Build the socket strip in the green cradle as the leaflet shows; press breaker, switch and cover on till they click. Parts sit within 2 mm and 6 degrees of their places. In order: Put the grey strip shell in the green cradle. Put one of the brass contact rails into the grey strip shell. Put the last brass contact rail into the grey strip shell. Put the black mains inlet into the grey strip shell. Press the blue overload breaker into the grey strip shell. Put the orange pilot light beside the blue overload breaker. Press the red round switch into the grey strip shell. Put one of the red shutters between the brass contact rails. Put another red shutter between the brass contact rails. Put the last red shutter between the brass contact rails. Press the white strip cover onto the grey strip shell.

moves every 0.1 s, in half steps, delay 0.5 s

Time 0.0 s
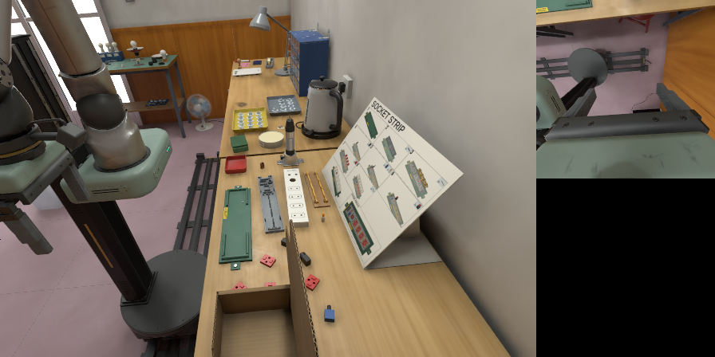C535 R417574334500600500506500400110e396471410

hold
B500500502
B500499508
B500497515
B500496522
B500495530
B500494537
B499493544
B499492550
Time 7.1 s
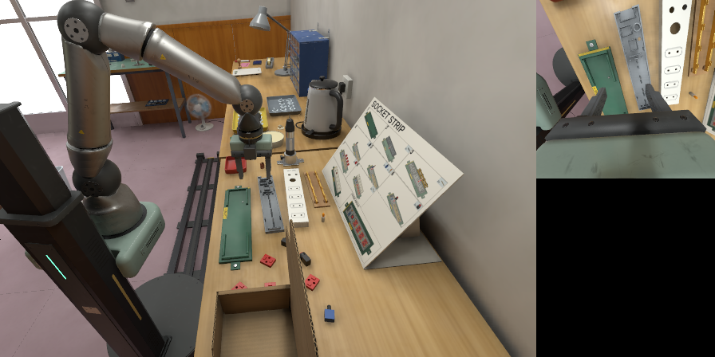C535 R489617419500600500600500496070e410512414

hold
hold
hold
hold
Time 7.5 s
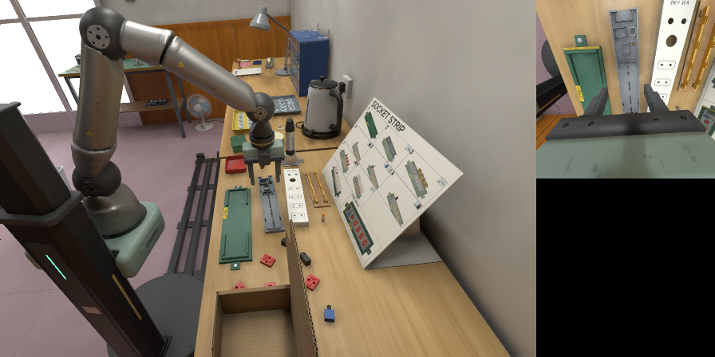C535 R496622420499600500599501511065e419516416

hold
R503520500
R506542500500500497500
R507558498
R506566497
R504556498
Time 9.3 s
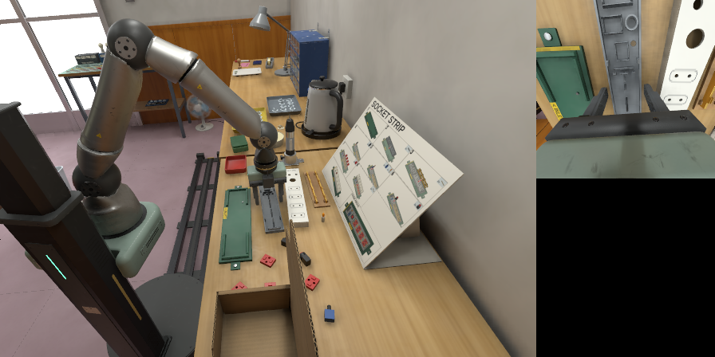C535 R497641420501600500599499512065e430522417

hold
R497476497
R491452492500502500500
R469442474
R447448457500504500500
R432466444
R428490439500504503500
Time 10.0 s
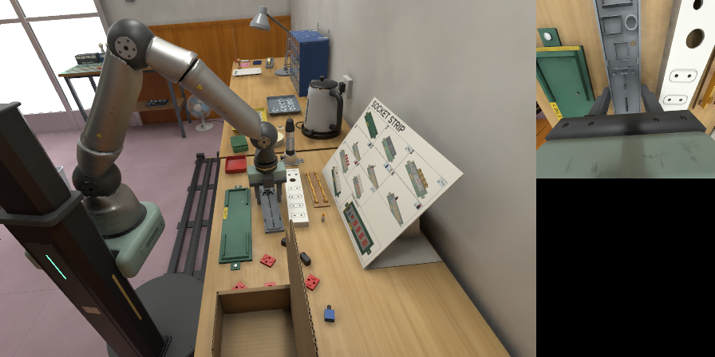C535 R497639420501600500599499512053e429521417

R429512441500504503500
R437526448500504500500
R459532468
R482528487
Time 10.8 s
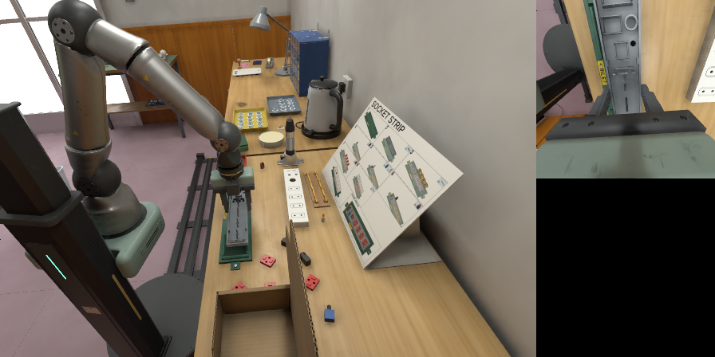C535 R474633400501600501600499506053e409511409

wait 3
R503506500499500501500
R503514500
R500514500
R499510499
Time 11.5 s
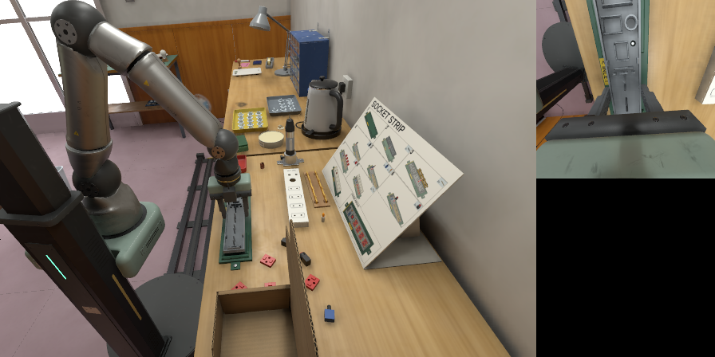C535 R473635400501600500600499506053e410512409

R500508500
R501508501
hold
R500502500
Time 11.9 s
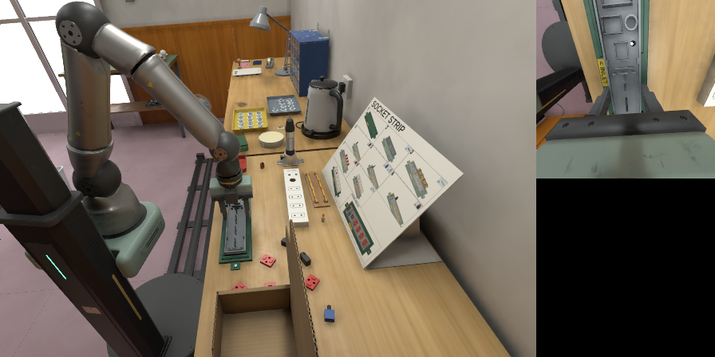C535 R473638400500600500600500506053e412513409

hold
hold
R500502500501500501510
R500502500501500501509
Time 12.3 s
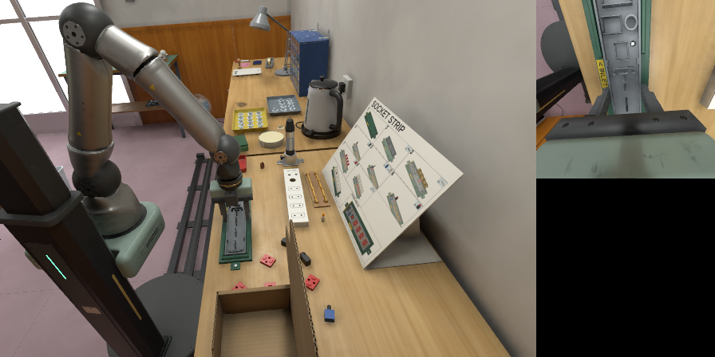C535 R473639400500600500600500507053e413513409

hold
hold
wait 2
R500474500
R506450503
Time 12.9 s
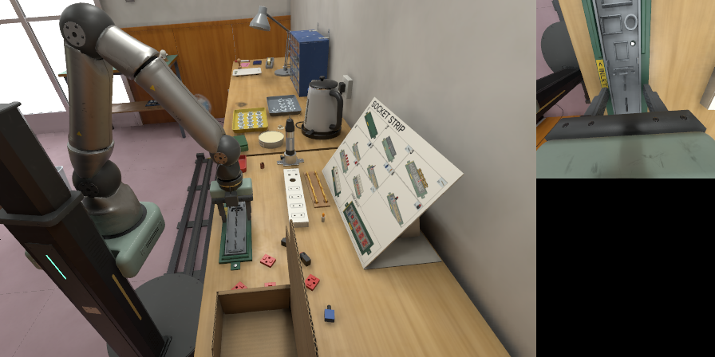C535 R473639400500600500600500507062e414513409

R528450517
R555464534499500501460
R576480545499500501460
R584494550500500500460
R587500553500500500488
R586500551
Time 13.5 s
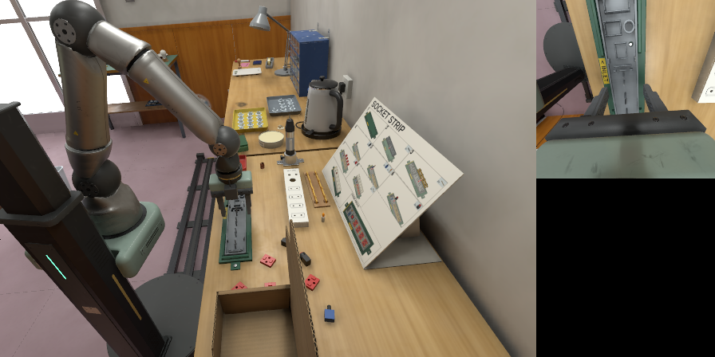C535 R476631401500600500600500507062e410512410

R587502553
R586502551
R587500553
R587500550
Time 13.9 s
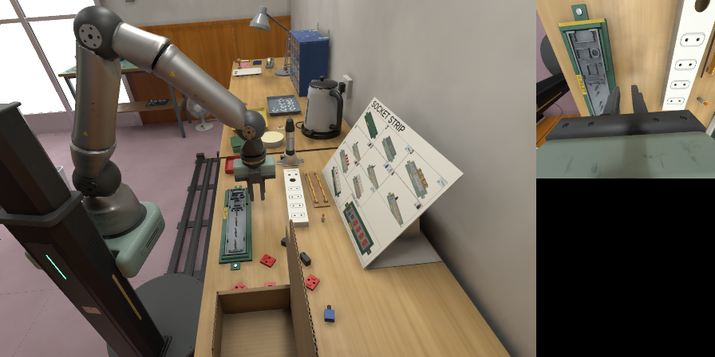C535 R494628412499600500600501507017e421517414

R584504550
R577504546
R555506534
R535508521
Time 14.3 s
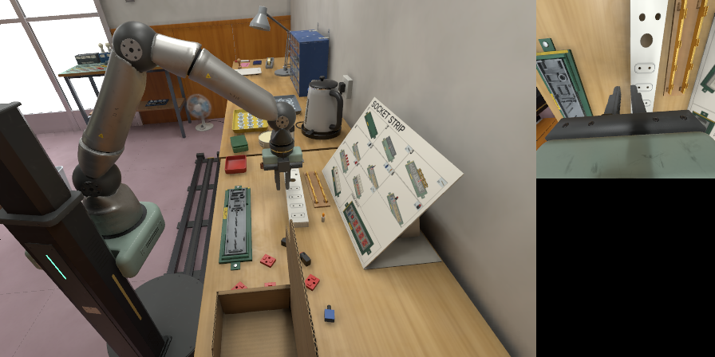C535 R514628424499600499600501507017e435526419

R516506509
hold
R500500500
hold
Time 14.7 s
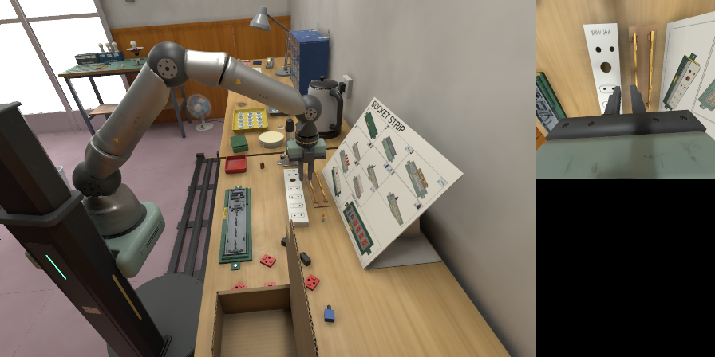C535 R530629433499600499600501507017e447537424

hold
hold
hold
R503514497501500499500
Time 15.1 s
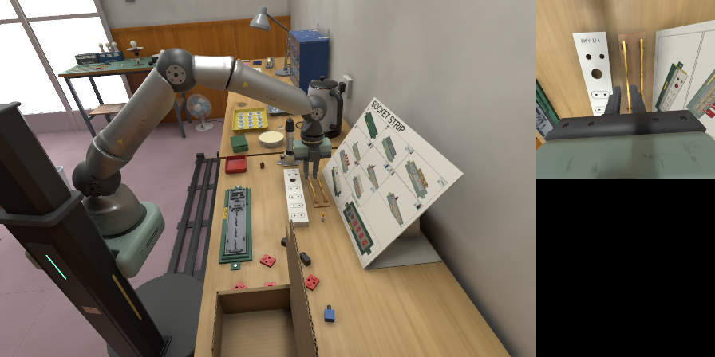C535 R532630435499600500600501507017e449538424

R505528494
R505534494
R503532497
R500524500
R500514500
R500506500
hold
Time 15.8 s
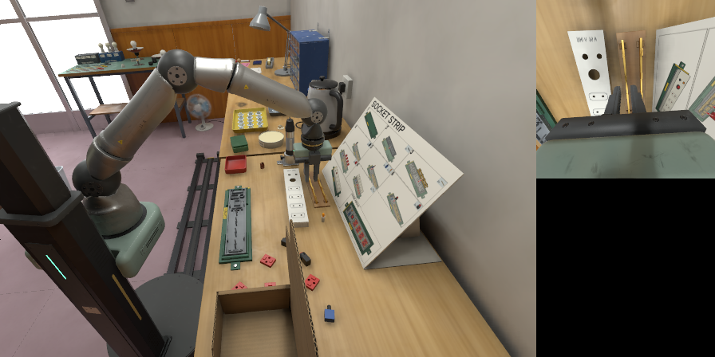C535 R533634434500600500600500507017e450540424

hold
R500500500500500500483
hold
hold
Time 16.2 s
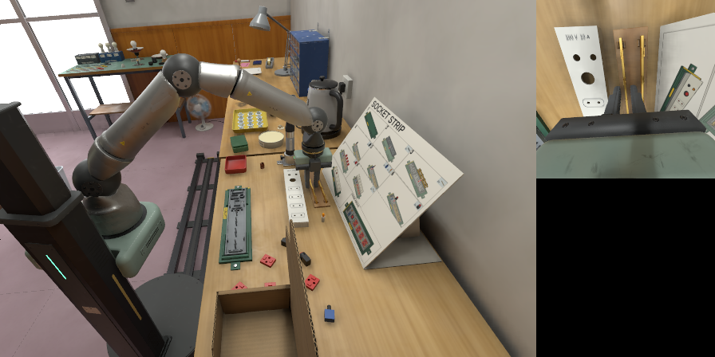C535 R533639434500600500600500507017e451542424

hold
hold
hold
R499472499
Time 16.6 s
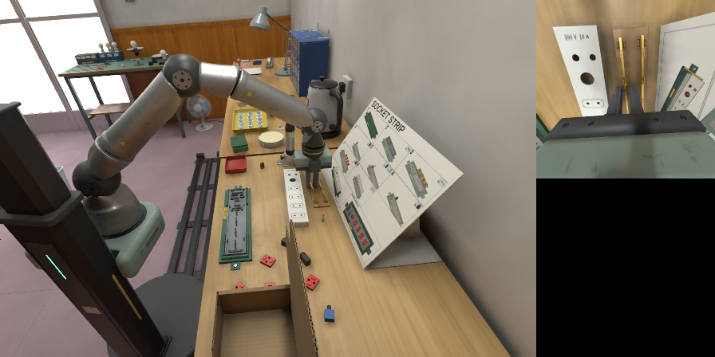C535 R533639434500600500600500507003e452542424

R491446492
R466446472
R438460452
R424476438
R418492436
R416502434
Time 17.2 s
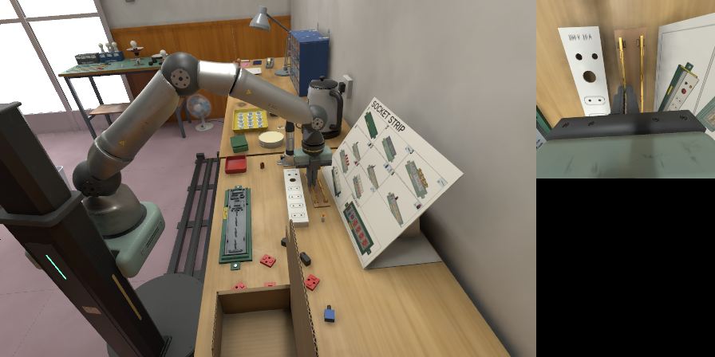C535 R532633433500600500600500507003e449539424

R416500434
R418500433
R416500434
R416500434
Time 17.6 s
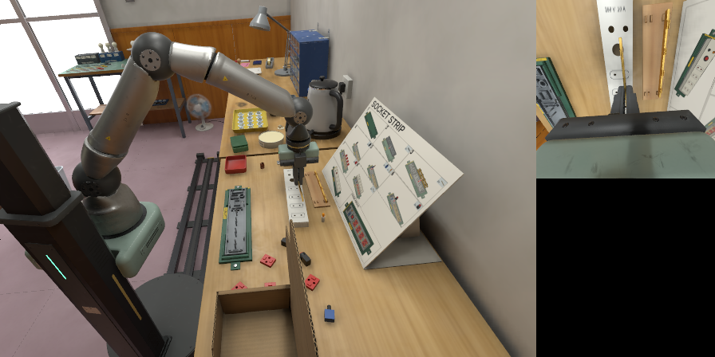C535 R516628421501600500600499507003e436526417

R418500433
R419506434
R427514441
R450520460
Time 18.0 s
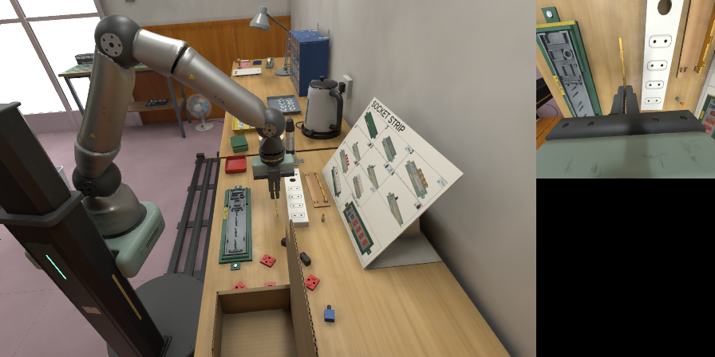C535 R498628406500600500600500507003e423517411

R474524479
R490516493
R499506499
hold
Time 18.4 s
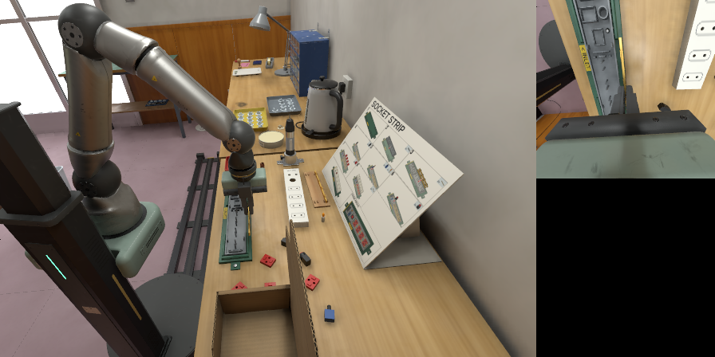C535 R480629392500600500600500507003e412512407

hold
hold
hold
hold
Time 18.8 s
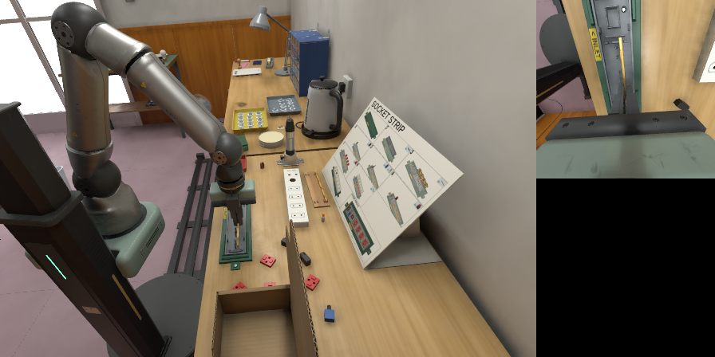C535 R476633389500600500600500507003e412513406

R500508500
R500514500
R499514501
R499512501
R501512501
R503510500
R500508500
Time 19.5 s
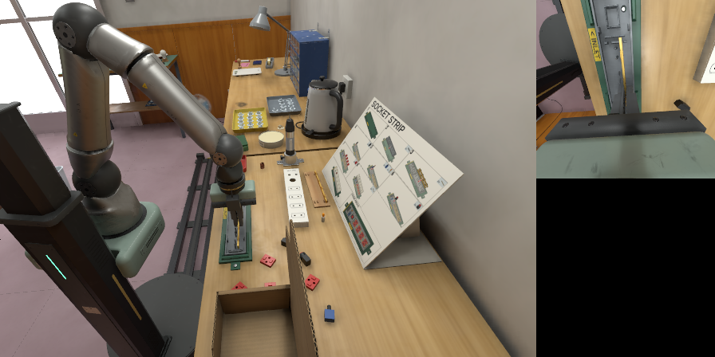C535 R476634389500600500600500507003e413513406

R500506500
hold
hold
R500500500
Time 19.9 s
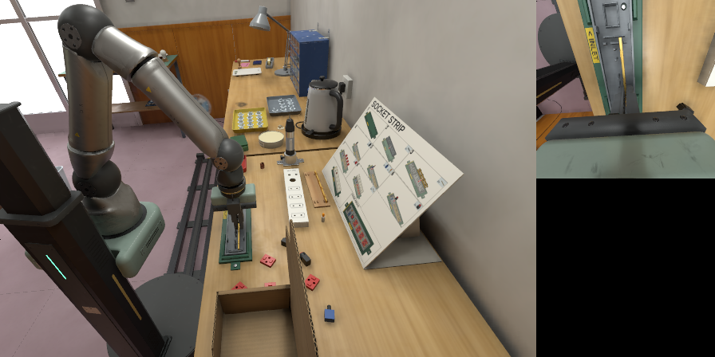C535 R476637389500600500600500507003e415514406

hold
R500500500500502500510
R500500500500502500506
hold
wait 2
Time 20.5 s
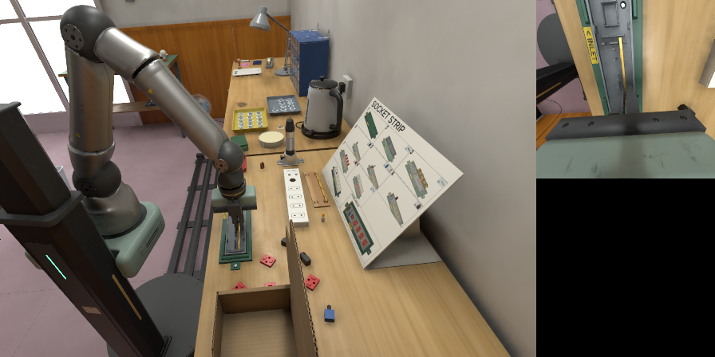C535 R476638389500600500600500507003e416514406

hold
R500476500
R504454504
R529456521
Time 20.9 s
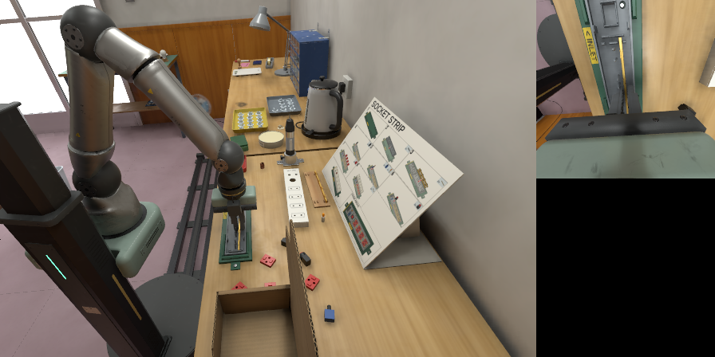C535 R476638389500600500600500506007e416514406

R558470540500500500510
R574484552
R579496556
R580502557
R580500557
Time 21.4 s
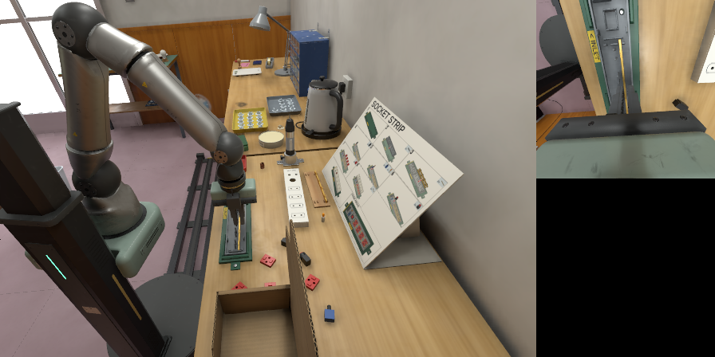C535 R479630391500600500600500506007e413513407

R580500557
R580500557
R580500557
R579500556
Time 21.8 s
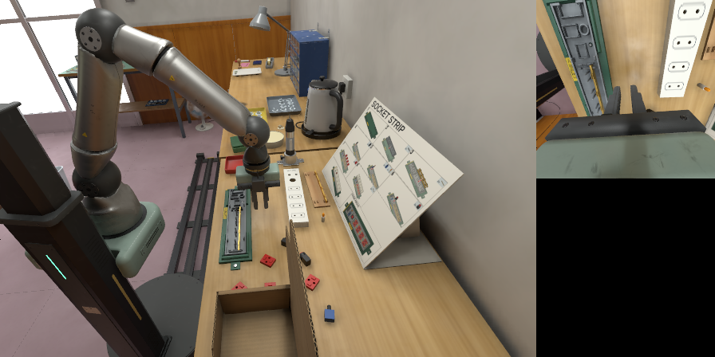C535 R497628403500600500600500506017e423517411

R579502556
R582502556
R577502555
R570504551
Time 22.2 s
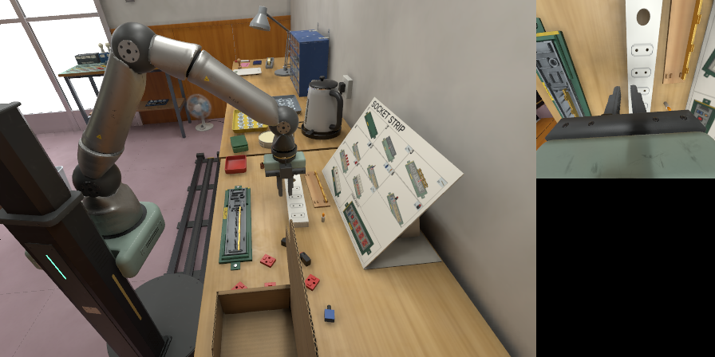C535 R515628416500600500600500506017e436525416

R553506537
R531508523
R513504509
hold
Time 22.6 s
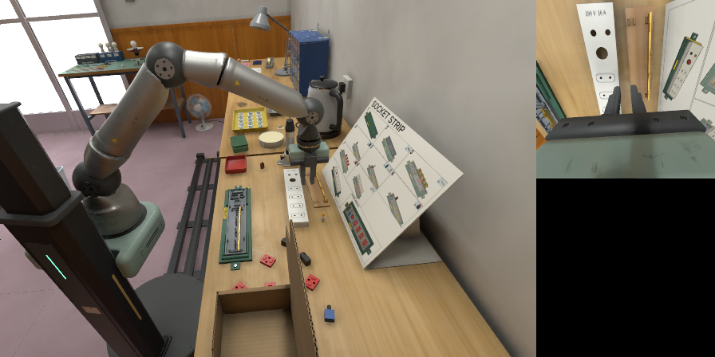C535 R532629428500600500600500506017e448537422

hold
hold
hold
hold
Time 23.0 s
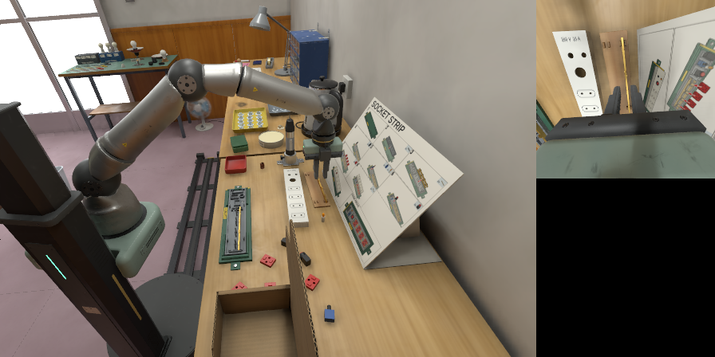C535 R540630434500600500600500506017e454544424

hold
R500516500500498500500
R500532500
R500536500
R500532500
R500524500
R500514500
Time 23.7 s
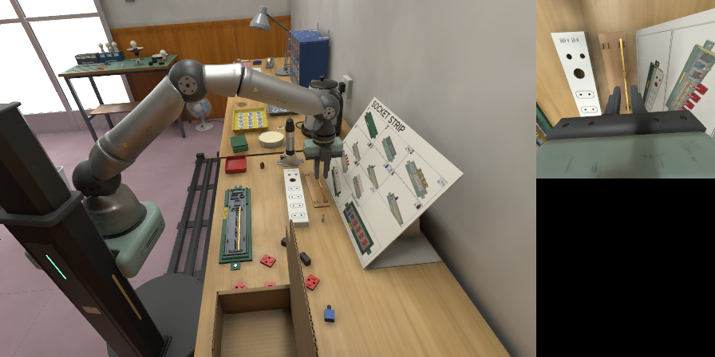C535 R540630434500600500600500506017e454545424

hold
hold
R500500500499500501483
hold
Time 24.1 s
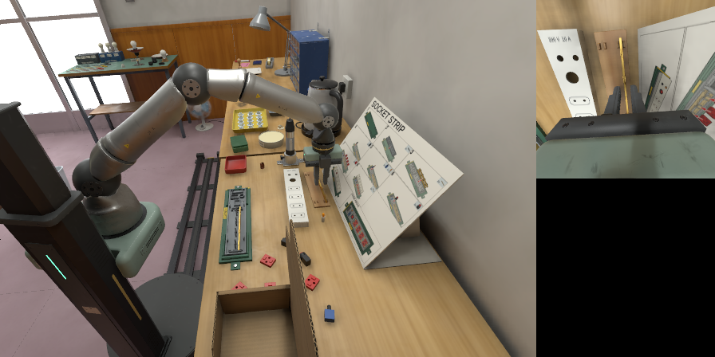C535 R540638434500600500600500507017e456547425

hold
hold
hold
hold
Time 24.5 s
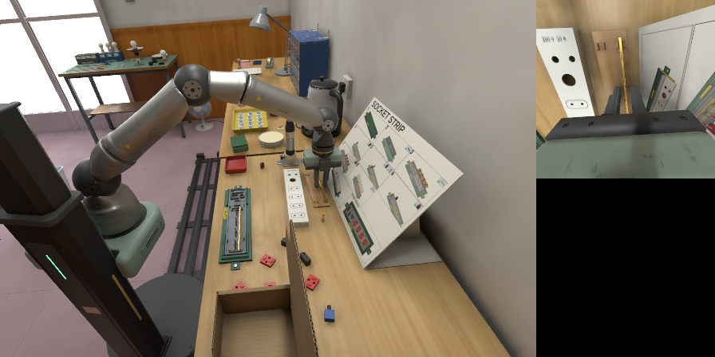C535 R540639434500600500600500507017e456548425

R499474499
R491448495
R465444476
R439458457
R421474447
R415492444
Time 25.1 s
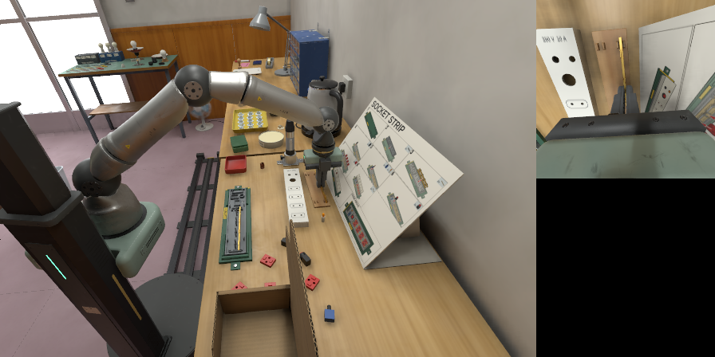C535 R540638434499600500600501507003e456547425

R412498442
R412498442
R411500443
R411500440
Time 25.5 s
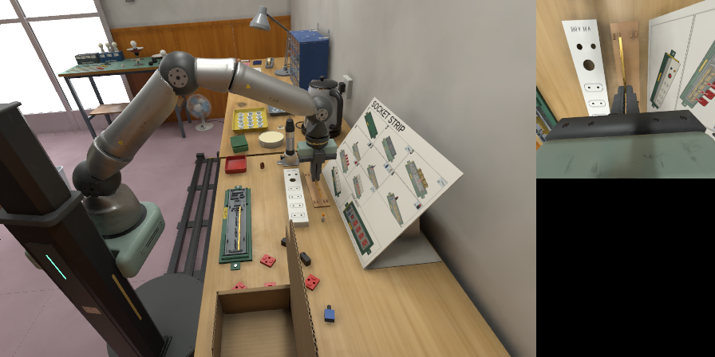C535 R531627428500600500600500507003e445534420

R412498442
R412500442
R412500442
R415500441
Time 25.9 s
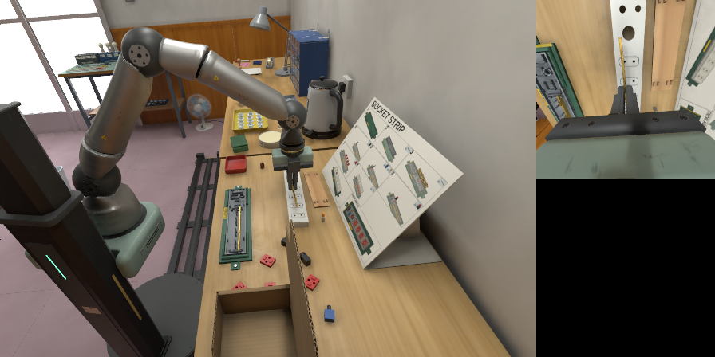C535 R511627415500600500600500507003e431522415

R417506443
R423514448
R448520466
R475524483
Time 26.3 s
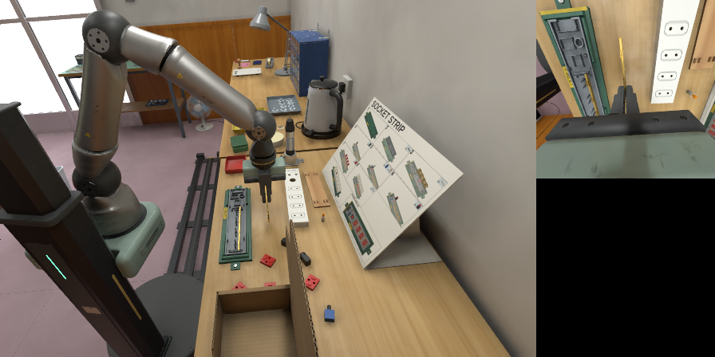C535 R491627402500600500600500507003e417514410

R490516493
hold
hold
hold
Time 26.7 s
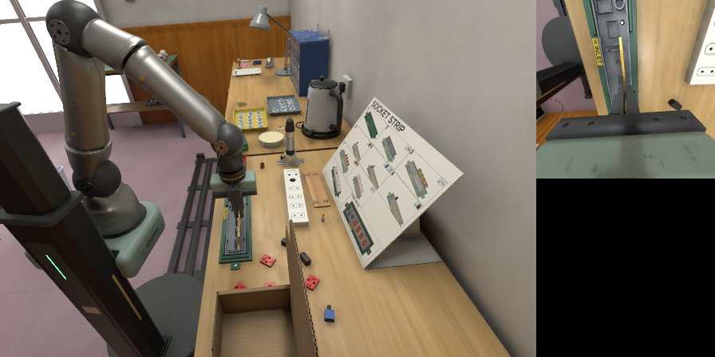C535 R474629390500600500600500507003e408511407

hold
hold
hold
R501510501
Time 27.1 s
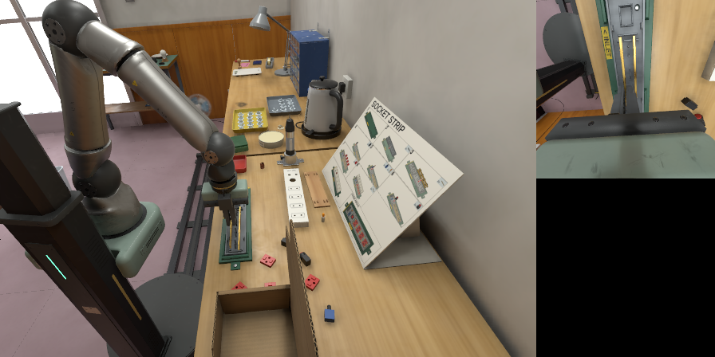C535 R471632388500600500600500507003e408511406

R501518501501500499500
R501518501
R499514501
R500512500
R500510500
R500508500
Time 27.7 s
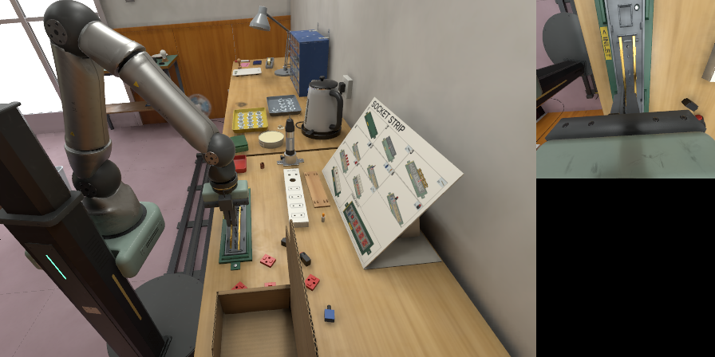C535 R472633389500600500600500507003e409511406

R500506500
hold
hold
R500500500500500500510
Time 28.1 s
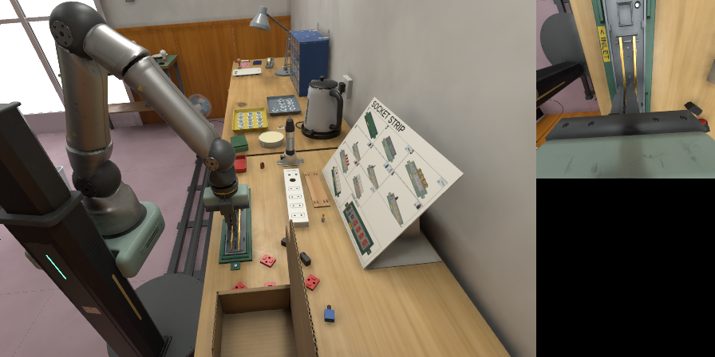C535 R472637389500600500600500506003e412512406

R500500500500500500506
hold
hold
hold
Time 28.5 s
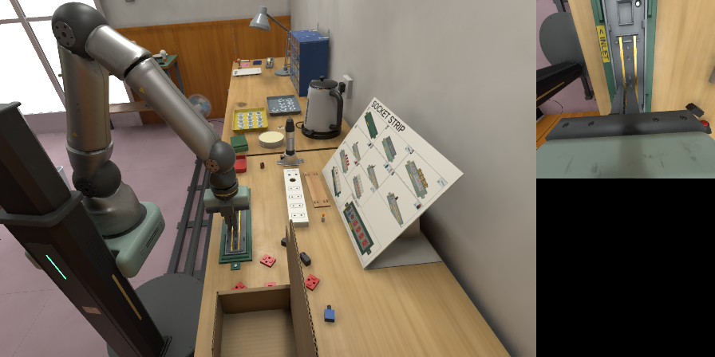C535 R472637389500600500600500507003e412513406

hold
R503474500500502500500
R511448497500506500500
R543454483500520500500
R581476471500536500536
R598492467501544501500
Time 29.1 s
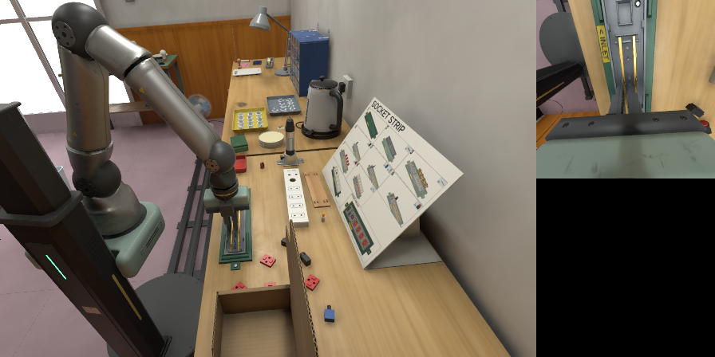C535 R472638389500600500600500507007e412513406

R599498466500546500500
R600504464500546500500
R592504468500542500500
R568506476500532500500
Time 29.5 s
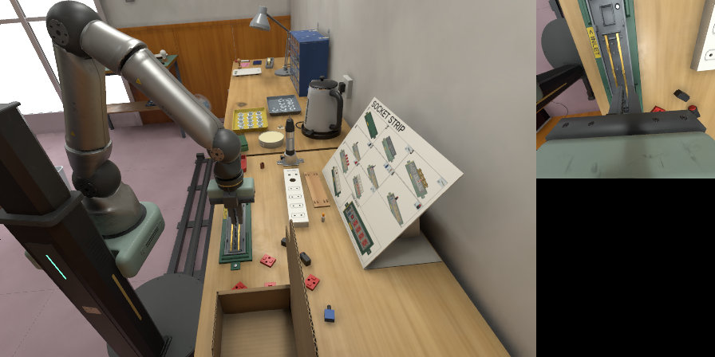C535 R481629385500600500600500491013e414513406

R542508484500520497500
R520506493
R504502498500502500500
R500500500
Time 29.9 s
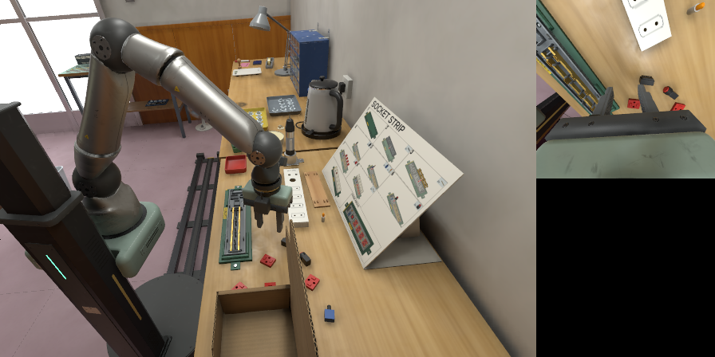C535 R501629378500600500592501461043e428520405

hold
hold
hold
hold
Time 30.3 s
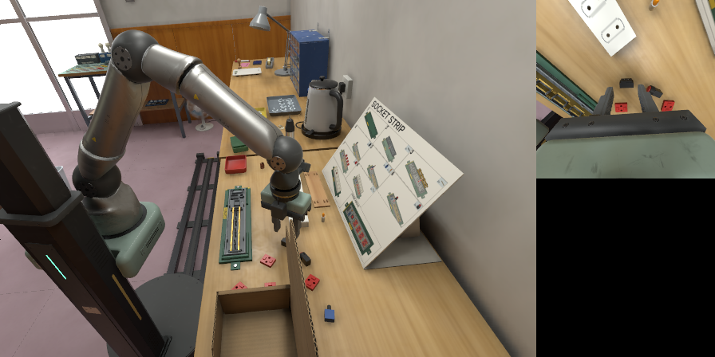C535 R509630376500600500586500449043e436526405

R500516497499504499500
R500532494499508499500
R501538496
R500534497500502500500
R500524500500502500500
R500514500
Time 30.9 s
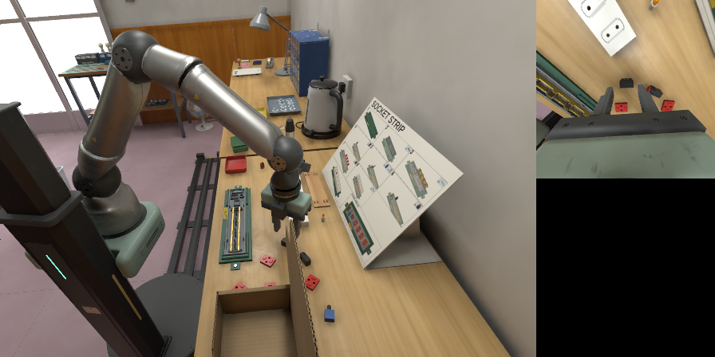C535 R509631375500600500585500448043e437526405

R500506500
hold
hold
R500500500500500500479
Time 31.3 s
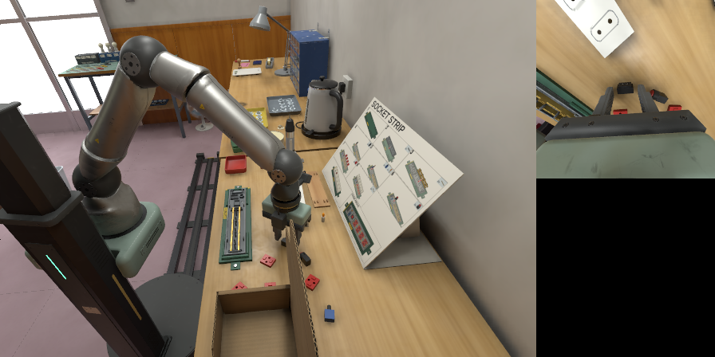C535 R509639375500600500584500446043e440529404

hold
hold
hold
hold
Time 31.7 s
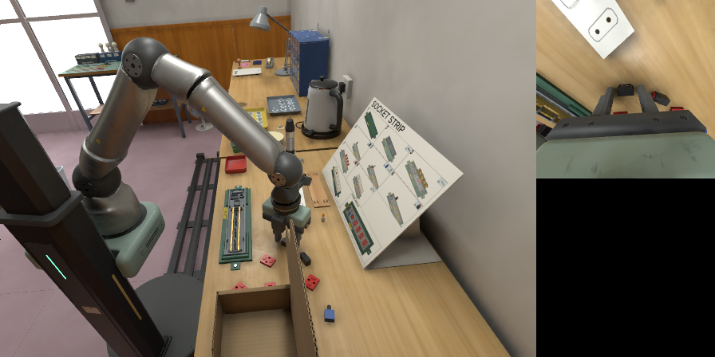C535 R509639375500600500584500445043e440529404

R500500500500500500490
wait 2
R497474503500498500500
R492450512500496500500
R476442535500490500500
R462450560500482500500
R450468576500476500500
R444488582500472503500
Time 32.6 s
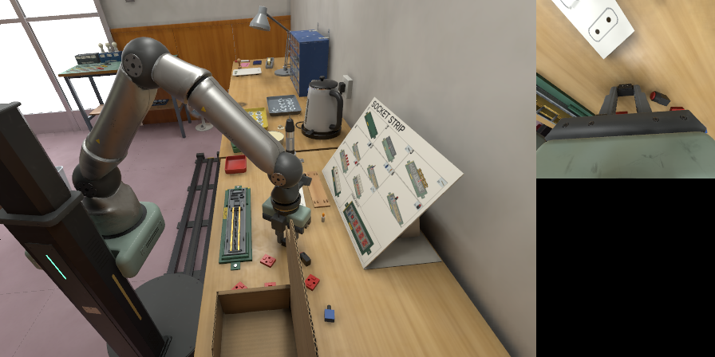C535 R509639375500600500584500446029e439528404

R443498586500472503500
R443500586500472500500
R443500586500472500500
R441500585501472501500
